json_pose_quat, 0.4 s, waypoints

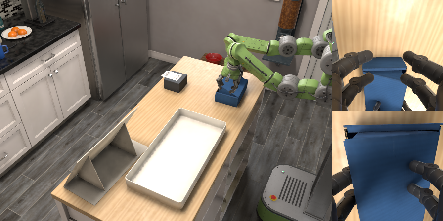R 597 -40 977, -13 0 -99, -99 -6 13, 58, tips 18 -36 147, 18 37 146, -18 37 146, -18 -36 147. L 549 197 1072, 14 -10 -99, 99 10 13, 40, tips 19 28 146, 18 -28 146, -18 -28 146, -18 28 147. Base. Camera 95 1631 2133, 39 -66 -64, -87 -50 -1
{"right": {"position": [0.597, -0.040, 0.977], "rotation": [0.045, 0.727, -0.683, -0.045], "gripper": 0.058, "thumb": [0.018, -0.036, 0.147], "index": [0.018, 0.037, 0.146], "middle": [-0.018, 0.037, 0.146], "ring": [-0.018, -0.036, 0.147]}, "left": {"position": [0.549, 0.197, 1.072], "rotation": [0.084, 0.669, 0.738, 0.012], "gripper": 0.040, "thumb": [0.019, 0.028, 0.146], "index": [0.018, -0.028, 0.146], "middle": [-0.018, -0.028, 0.146], "ring": [-0.018, 0.028, 0.147]}, "base": [0.000, 0.000, 0.000]}

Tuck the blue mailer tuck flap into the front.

{"right": {"position": [0.602, -0.041, 0.969], "rotation": [0.050, 0.729, -0.681, -0.049], "gripper": 0.102, "thumb": [0.018, -0.061, 0.146], "index": [0.018, 0.062, 0.147], "middle": [-0.018, 0.061, 0.147], "ring": [-0.018, -0.062, 0.146]}}
